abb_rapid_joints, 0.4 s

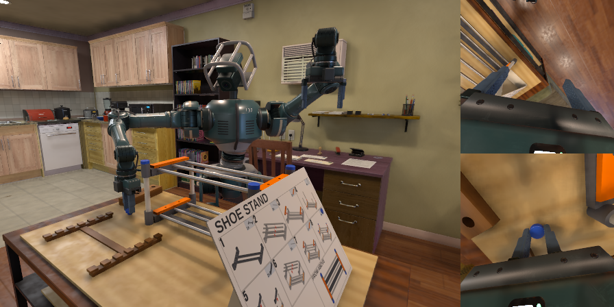R joints 99 80 -118 101 -92 72 -109, 394 -447 38, 0 0 -100, 76 65 0, 27. L joints 129 30 -103 62 -63 112 -153, 510 229 419, -1 0 -100, 10 99 0, 110. Torso joints 383. Base. Camera 1355 -199 436, -97 13 -20, 14 99 0
T_ROB_R: MoveAbsJ [99.4,80.0,-117.6,101.3,-92.2,71.8,-108.9], vmax, fine, tool0;
T_ROB_R: g_MoveTo 27.0;
T_ROB_L: MoveAbsJ [128.7,29.7,-103.3,61.9,-63.1,111.7,-152.5], vmax, fine, tool0;
T_ROB_L: g_MoveTo 110.0;
Set_torso [383.5];
Set_base [0.0,0.0,0.0];

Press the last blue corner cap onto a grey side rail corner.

T_ROB_R: MoveAbsJ [104.9,82.3,-112.0,104.1,-90.1,82.5,-112.1], vmax, fine, tool0;
T_ROB_R: g_MoveTo 0.2;
T_ROB_L: MoveAbsJ [128.7,29.7,-103.3,62.0,-63.1,111.7,-152.5], vmax, fine, tool0;
Set_base [0.1,0.0,0.0];
